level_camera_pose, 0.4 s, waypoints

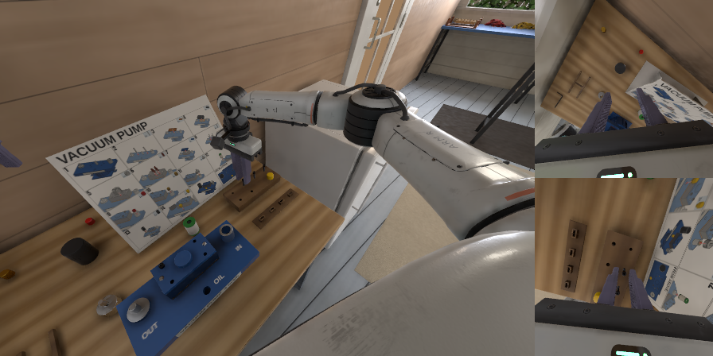R -81 465 451, 0 100 0, -82 0 57, 22. L -454 223 226, 0 100 0, -1 0 100, 54. Base. Camera 1310, 0 72 70, 100 0 0
R480616363500600500418500557022 L386556306500600500499500600054 B500500500

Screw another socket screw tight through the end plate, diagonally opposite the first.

R480616363500600500418500557000 L387556306500600500498500600054
